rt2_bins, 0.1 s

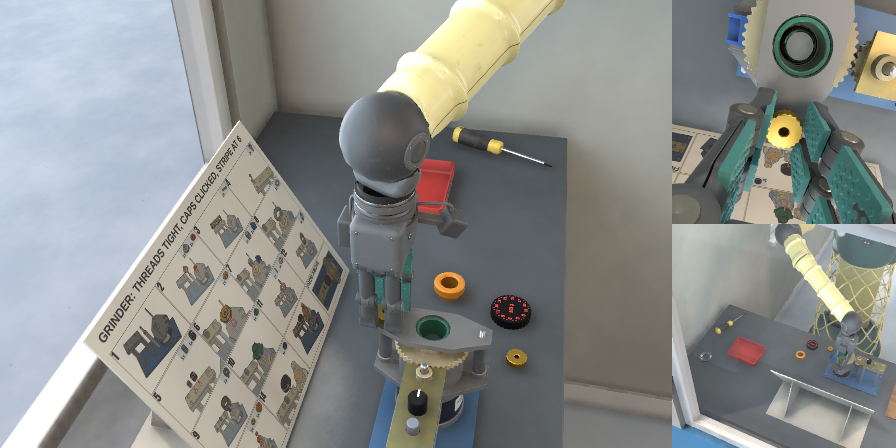R 876 12 173, 0 0 -100, 22 98 0, 23. Base. Camera 844 585 760, 11 -77 -63, -99 -10 -5

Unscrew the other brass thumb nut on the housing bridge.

0 128 128 128 128 128 168 254 128 128 128
